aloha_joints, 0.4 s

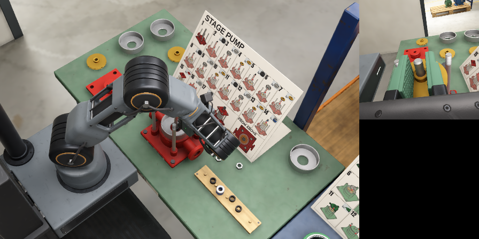R joints 38 34 117 55 106 23, 374 -59 223, -1 100 -2, 100 1 1, 20. Torso joints 498. Base. Camera -99 -590 1254, 36 39 -85, 76 -65 2
[0.664, 0.587, 2.040, 0.958, 1.859, 0.405, 0.22, 0.498, 0.000, 0.000, 0.000]

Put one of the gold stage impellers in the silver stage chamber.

[0.664, 0.796, 1.982, 0.931, 1.781, 0.281, 0.18, 0.498, 0.000, 0.000, 0.000]
